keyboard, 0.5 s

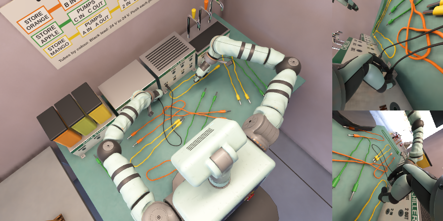R 71 956 569, -9 99 8, -77 -1 -64, 13, tips 15 22 91, 14 57 92, 5 37 62. L -161 1065 529, -20 95 24, -79 -1 -61, 1, tips 16 -28 90, 16 -47 92, 6 -38 54. Base. Camera 1104, -10 92 39, 99 10 0

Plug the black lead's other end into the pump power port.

L> a2 f1 w3 i1 j1 x1 index 0 0 -1
